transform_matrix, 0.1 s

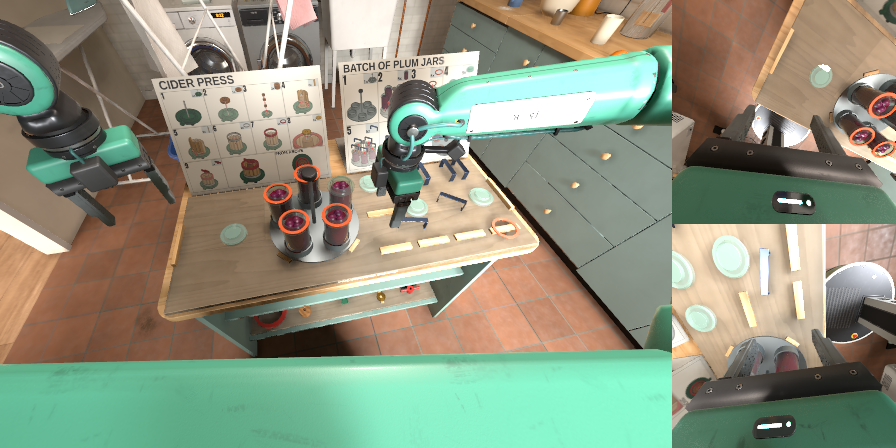R 478 -120 137, 0 0 -100, -98 -18 0, 80. L 408 321 227, 0 0 -100, 50 -86 0, 82. Camera 129 -1 540, 60 -1 -80, -2 -100 0
right matrix: 0.184 -0.983 0.002 0.478 -0.983 -0.184 0.004 -0.120 -0.003 -0.003 -1.000 0.137; gripper: 0.080
left matrix: 0.864 0.503 -0.003 0.408 0.503 -0.864 -0.001 0.321 -0.003 0.000 -1.000 0.227; gripper: 0.082

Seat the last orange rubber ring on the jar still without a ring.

right matrix: 0.184 -0.983 0.001 0.481 -0.983 -0.184 0.000 -0.172 0.000 -0.001 -1.000 0.127; gripper: 0.081
left matrix: 0.864 0.503 -0.003 0.408 0.503 -0.864 -0.001 0.322 -0.003 -0.001 -1.000 0.227
